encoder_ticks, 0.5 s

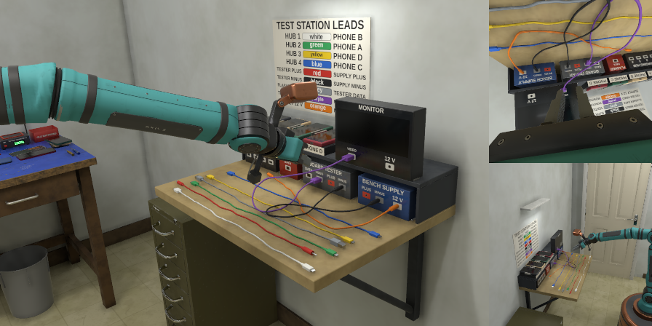R joints 16 3 107 52 27 -64, 831 -131 164, 82 14 -56, -17 98 -1, 23. Camera 67 -878 535, 59 74 -33, 77 -64 -7
2224,2081,3260,2643,2351,1316,23

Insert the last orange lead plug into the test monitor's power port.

2142,2109,3226,2730,2519,1139,23
